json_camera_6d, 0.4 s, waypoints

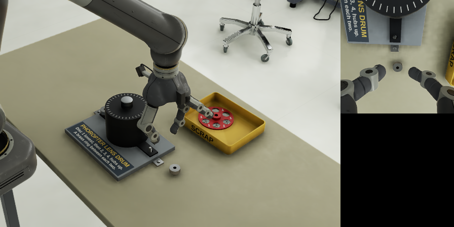R -13 44 1434, -2 80 60, 77 -37 52, 39, tips 0 -32 176, 30 124 157, 0 30 178, -30 125 157. Camera 1043, 3 -78 -62
{"arm": {"position": [-0.013, 0.044, 1.434], "rotation": [-0.640, -0.470, 0.608, 0.768, -0.374, 0.520], "gripper": 0.039, "thumb": [0.000, -0.032, 0.176], "index": [0.030, 0.124, 0.157], "middle": [0.000, 0.030, 0.178], "ring": [-0.030, 0.125, 0.157]}}

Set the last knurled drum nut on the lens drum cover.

{"arm": {"position": [0.013, 0.106, 1.445], "rotation": [-0.651, -0.485, 0.583, 0.758, -0.392, 0.521], "gripper": 0.039, "thumb": [0.000, -0.032, 0.176], "index": [0.030, 0.124, 0.157], "middle": [0.000, 0.030, 0.178], "ring": [-0.030, 0.124, 0.157]}}
